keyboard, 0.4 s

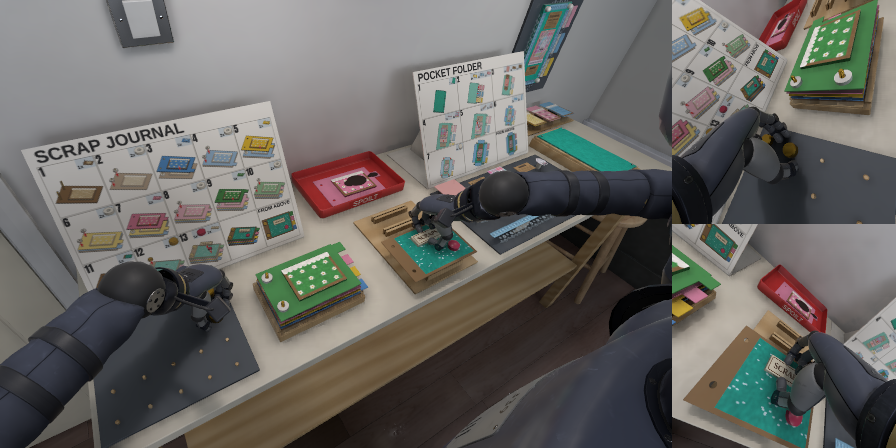R 221 543 532, 0 100 0, -52 0 86, 12, tips 18 28 107, 18 64 108, 7 45 63, -10 43 56, -22 42 51. L -188 578 360, 1 100 -1, -25 -1 -97, 38, tips 15 -20 125, 24 -73 125, 6 -73 125, -9 -40 66, -21 -39 60. Base. Camera 598, 4 69 72, 100 -6 0

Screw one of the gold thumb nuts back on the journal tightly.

R> a70 r29 s26 e1 x12
